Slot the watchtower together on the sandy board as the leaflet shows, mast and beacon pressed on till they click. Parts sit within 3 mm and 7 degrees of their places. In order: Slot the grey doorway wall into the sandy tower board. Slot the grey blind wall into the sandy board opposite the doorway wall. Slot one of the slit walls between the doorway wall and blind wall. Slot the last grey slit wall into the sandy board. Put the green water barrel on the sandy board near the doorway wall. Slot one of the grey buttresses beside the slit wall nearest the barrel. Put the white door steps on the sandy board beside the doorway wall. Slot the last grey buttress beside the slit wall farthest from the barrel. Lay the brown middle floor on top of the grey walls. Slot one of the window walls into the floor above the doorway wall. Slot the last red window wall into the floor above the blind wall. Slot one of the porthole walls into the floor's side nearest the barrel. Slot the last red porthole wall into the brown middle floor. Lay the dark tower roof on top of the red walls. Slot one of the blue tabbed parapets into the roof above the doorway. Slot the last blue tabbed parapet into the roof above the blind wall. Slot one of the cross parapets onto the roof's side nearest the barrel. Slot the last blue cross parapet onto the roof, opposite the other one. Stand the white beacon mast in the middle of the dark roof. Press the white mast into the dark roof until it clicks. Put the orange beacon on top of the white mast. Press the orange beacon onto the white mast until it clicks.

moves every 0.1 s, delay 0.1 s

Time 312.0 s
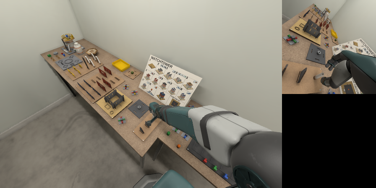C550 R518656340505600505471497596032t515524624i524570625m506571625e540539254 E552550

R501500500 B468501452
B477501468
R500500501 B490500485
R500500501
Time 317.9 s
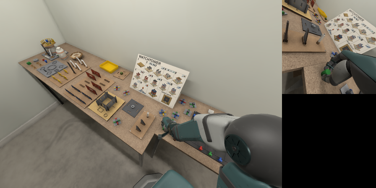C550 R538675326500600500494500600012t515531624i524559625m507558625e546542259 E552550

R497467502500499500500
R489473507500497500500i499494498
R479483513500495500500
R468488520500493500500t500515495m500492496
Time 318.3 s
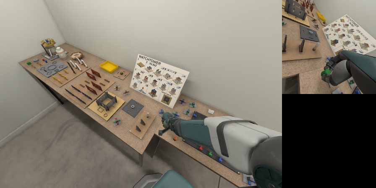C550 R534663329500600500491500600012t516531624i524558625m506558626e545538251 E552550

R459488524500491500500
R455487525500491500500
R454488524500491500500
R452491521500491500500
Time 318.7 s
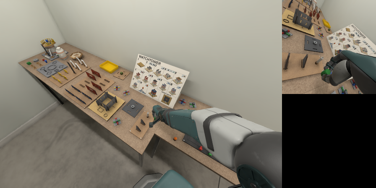C550 R520659338500600500480500598012t516531624i524558625m507558625e541539254 E552550

R450495518501491500500
R449499515501491501500
R448501513500492501500
R448501511500492501500
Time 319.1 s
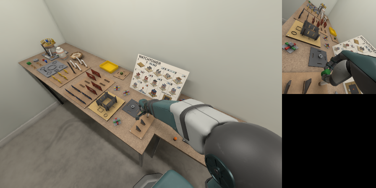C550 R496656347501600500465500594012t516531624i524558625m507558625e531545261 E552550

R448501510501491500500
R447501507501491500500
R446501503500492501500
R446500501500492501500
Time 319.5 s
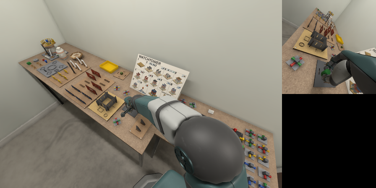C550 R474657351501600500453500588012t516531624i524558625m507558625e521552265 E552550

R447500501501492501500
R447501500501492501500
R447501499500492500500
R448500496500493500500
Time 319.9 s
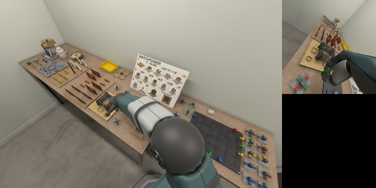C550 R454657352500600500444500583012t516531624i524558625m507558625e514557268 E552550

R450500494501493501500
R460501494501495501500
R472501495500496501500
R485500497
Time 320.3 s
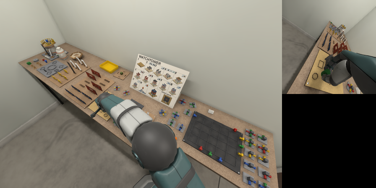C550 R434658350500600501436500577012t516531624i524558625m507558625e505565269 E552550

hold
hold
hold
B504500503
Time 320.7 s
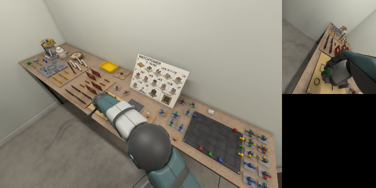C550 R430658349500600501435500576012t516531624i524558625m507558625e503567269 E552550

B515500510
Rm499491496 B528500519
B534501525
R501499500 B528501522
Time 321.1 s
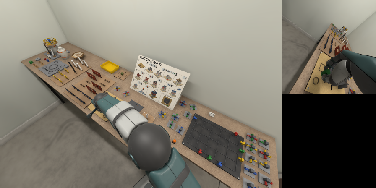C550 R430658349500600501435500576012t516531624i524558625m507558625e502567268 E552550

B514500511
R499500499
hold
hold
